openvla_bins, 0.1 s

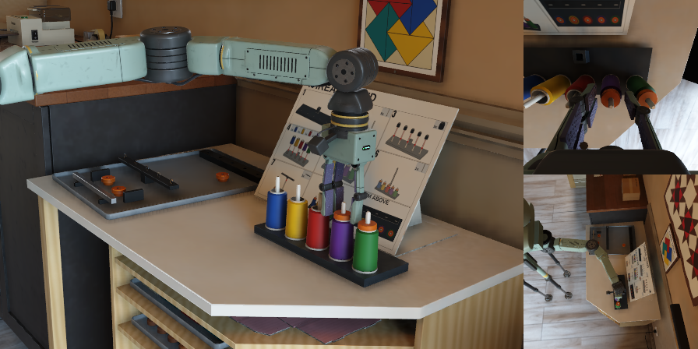R 145 60 1252, -2 95 30, 62 25 -74, 46. Base. Camera 538, 2 -95 -30

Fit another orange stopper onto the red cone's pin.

128 128 128 128 128 128 104 128 128 128
